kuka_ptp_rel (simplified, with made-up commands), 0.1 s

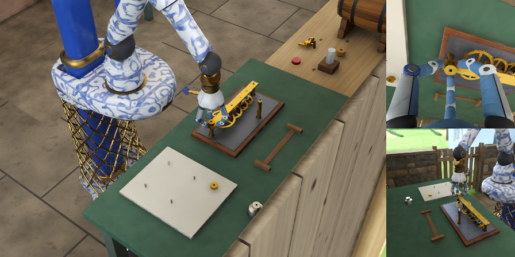R joints -1 21 3 121 -2 38 -71, 445 20 909, 0 0 -100, 25 97 0, 35, tips 0 -26 146, 22 13 146, -22 13 146. Torso joints 532. Base. Camera 1177 -971 2094, -45 55 -70, 79 61 -4

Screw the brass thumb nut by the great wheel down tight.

PTP_REL {A1 2.34, A2 0.15, A3 2.60, A4 -0.01, A5 -1.52, A6 0.05, A7 -9.87}
GRIP(34.8)
